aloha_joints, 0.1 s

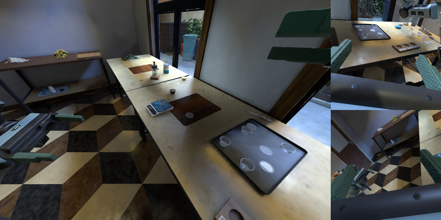R joints 94 44 -11 137 -98 66 47, 424 -135 471, 56 83 -7, 76 -54 -36, 110. L joints 31 44 29 119 -47 84 -53, 377 301 256, 13 -99 -7, -99 -13 -5, 110. Torso joints 335. Base. Head 7 39. Camera 223 11 496, 77 9 -63, 12 -99 0
[0.546, 0.776, 0.506, 2.082, -0.814, 1.472, -0.918, 1.00, 1.644, 0.775, -0.187, 2.390, -1.717, 1.154, 0.818, 1.00, 0.335, 0.000, 0.000, 0.000, 0.122, 0.682]

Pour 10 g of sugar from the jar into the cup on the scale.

[0.544, 0.775, 0.509, 2.086, -0.812, 1.472, -0.916, 1.00, 1.645, 0.776, -0.185, 2.392, -1.716, 1.154, 0.821, 1.00, 0.335, 0.049, 0.024, 0.012, 0.122, 0.682]
